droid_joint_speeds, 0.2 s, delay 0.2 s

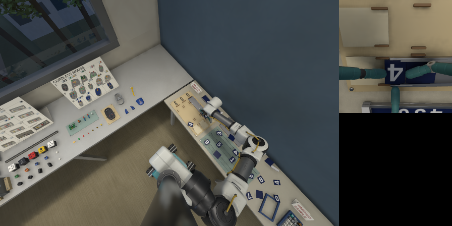R joints 74 7 -110 84 70 -67 35, 558 85 -13, 9 -1 -100, 65 76 5, 32, tips 0 -24 167, 21 14 167, -16 9 165. Torso joints 453. Base. Camera 21 35 1144, 26 25 -93, 69 -72 0

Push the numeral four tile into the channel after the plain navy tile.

[0.03, 0.02, 0.03, 0.04, 0.02, -0.04, 0.00, 0.86, 0.000, 0.000, 0.000, 0.000, 0.000, 0.000, 0.000, 0.000, 0.000, 0.000, 0.000, 0.000, 0.00]
